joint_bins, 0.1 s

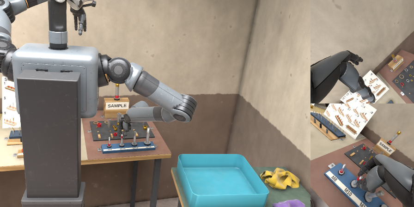R joints -20 66 -29 124 29 -31 29, 389 -260 75, -4 12 -99, 93 37 1, 3, tips 16 30 123, 24 57 125, 6 43 69, -13 41 61. L joints 108 43 -68 72 -101 87 -128, 609 -21 575, 0 0 -100, -100 0 0, 96, tips 17 13 122, 29 -106 123, 6 -107 125, -18 -107 121. Torso joints 844. Camera -1084 -203 875, 92 -13 -38, -11 -99 9

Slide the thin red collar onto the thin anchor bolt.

130 122 124 120 126 131 125 0 128 128 128 128 128 128 128 128 128 128 128 128 128 128 128 128 128 128 128 255 128 128 128 128 128 128 128 128 128 128 128 128 128
